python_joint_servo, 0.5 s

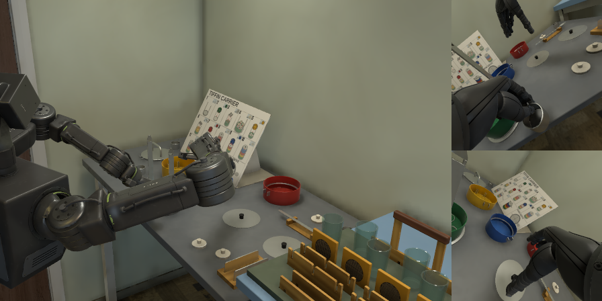R joints 118 51 -120 100 71 -42 49, 623 -220 159, 20 4 -98, 96 20 21, 81, tips 13 -10 103, 18 89 104, 3 90 105, -11 90 102, -24 88 86. L joints 102 18 -108 109 54 -56 89, 488 -78 69, 0 -16 -99, -93 37 -6, 0, tips 13 -35 104, 20 -44 105, 5 -42 105, -8 -34 52, -17 -33 47. Torso joints 604. Base. Camera -535 -978 820, 78 49 -38, 54 -84 2
right.servo_j([2.068, 0.895, -2.090, 1.741, 1.237, -0.726, 0.855])
right.gripper.move(0.081)
right.move_thumb(0.013, -0.010, 0.103)
right.move_index(0.018, 0.089, 0.104)
right.move_middle(0.003, 0.090, 0.105)
right.move_ring(-0.011, 0.090, 0.102)
right.move_little(-0.024, 0.088, 0.086)
left.servo_j([1.788, 0.305, -1.889, 1.910, 0.947, -0.969, 1.560])
left.gripper.move(0.000)
left.move_thumb(0.013, -0.035, 0.104)
left.move_index(0.020, -0.044, 0.105)
left.move_middle(0.005, -0.042, 0.105)
left.move_ring(-0.008, -0.034, 0.052)
left.move_little(-0.017, -0.033, 0.047)
torso.move(0.604)
base.move(0.000, 0.000, 0.000)

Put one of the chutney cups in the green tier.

right.servo_j([2.068, 0.895, -2.090, 1.740, 1.239, -0.726, 0.853])
left.servo_j([1.840, 0.473, -1.925, 1.815, 1.119, -0.834, 1.282])
left.move_thumb(0.014, -0.050, 0.098)
left.move_index(0.017, -0.036, 0.102)
left.move_middle(0.004, -0.035, 0.101)
left.move_ring(-0.008, -0.034, 0.049)
left.move_little(-0.017, -0.033, 0.044)
